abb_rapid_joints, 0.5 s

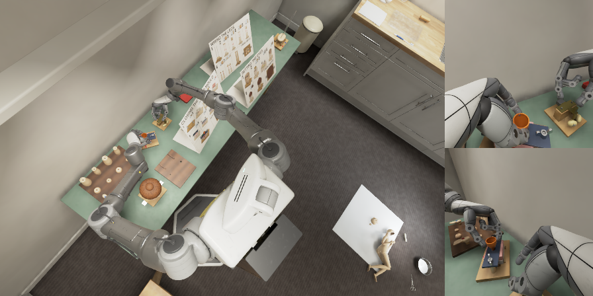R joints 56 28 -56 37 121 -61 -39, 701 -151 866, -42 43 -80, 71 70 0, 13, tips 15 30 134, 16 71 135, 7 47 80, -11 44 71. L joints 46 30 -82 79 2 -29 120, 675 -18 854, 4 -58 -82, -100 -5 -1, 15, tips 15 -30 134, 17 -73 135, 7 -49 68, -11 -47 60. Torso joints 865. Base. Camera 147 204 2151, 12 -37 -92, -69 -70 19
T_ROB_R: MoveAbsJ [55.7,28.0,-55.8,36.9,120.8,-61.4,-39.1], vmax, fine, tool0;
T_ROB_R: g_MoveTo 12.6;
T_ROB_R: Set_thumb [15.2,30.1,134.0];
T_ROB_R: Set_index [16.4,71.3,135.5];
T_ROB_R: Set_middle [7.1,46.7,79.7];
T_ROB_R: Set_ring [-10.7,43.7,71.1];
T_ROB_L: MoveAbsJ [46.3,29.6,-82.3,78.7,1.8,-28.8,120.1], vmax, fine, tool0;
T_ROB_L: g_MoveTo 14.6;
T_ROB_L: Set_thumb [15.2,-30.0,134.2];
T_ROB_L: Set_index [16.7,-72.7,135.1];
T_ROB_L: Set_middle [7.3,-48.8,67.6];
T_ROB_L: Set_ring [-10.7,-46.7,60.5];
Set_torso [865.5];
Set_base [0.0,0.0,0.0];

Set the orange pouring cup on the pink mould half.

T_ROB_R: g_MoveTo 13.0;
T_ROB_R: Set_thumb [15.4,30.1,133.9];
T_ROB_R: Set_index [16.3,71.8,135.2];
T_ROB_R: Set_middle [7.1,46.8,79.9];
T_ROB_R: Set_ring [-10.7,43.7,71.2];
T_ROB_L: MoveAbsJ [45.4,28.9,-81.7,77.3,0.6,-28.2,120.0], vmax, fine, tool0;
T_ROB_L: g_MoveTo 0.0;
T_ROB_L: Set_thumb [15.2,-41.9,131.1];
T_ROB_L: Set_index [17.5,-61.3,132.3];
T_ROB_L: Set_middle [7.3,-48.0,68.2];
